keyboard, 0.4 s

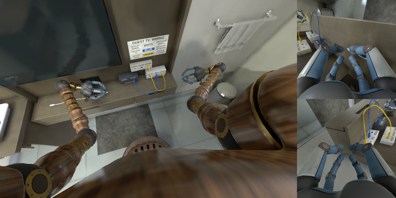R 333 831 639, -78 61 13, -34 -59 73, 32, tips 0 -25 179, 25 0 179, 0 26 179, -25 0 179. L -393 828 494, 68 68 26, -20 52 -83, 32, tips 0 26 179, 25 0 178, 0 -26 179, -26 0 179. Base. Camera 870, 0 89 45, 100 0 0

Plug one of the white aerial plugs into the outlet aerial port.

L> d5 f11 w2 e3 x10 thumb 0 -5 0 index -5 0 0 middle 0 5 0 ring 5 0 0
